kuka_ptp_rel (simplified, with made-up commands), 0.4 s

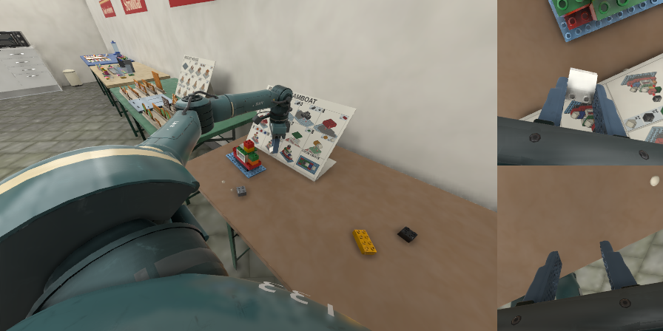R joints 111 89 -112 128 90 -89 -123, 321 -365 883, 0 0 -100, -30 -95 0, 48. L joints 86 50 -87 62 -92 89 -31, 559 416 867, -1 -1 -100, 67 74 -1, 31. Torso joints 319. Base. Head 47 40. Camera 87 63 1257, 52 56 -64, 74 -68 0

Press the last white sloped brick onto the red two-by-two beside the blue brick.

L: PTP_REL {A1 4.27, A2 3.59, A3 0.73, A4 -10.78, A5 -0.43, A6 4.74, A7 -47.51}
L: GRIP(20.5)
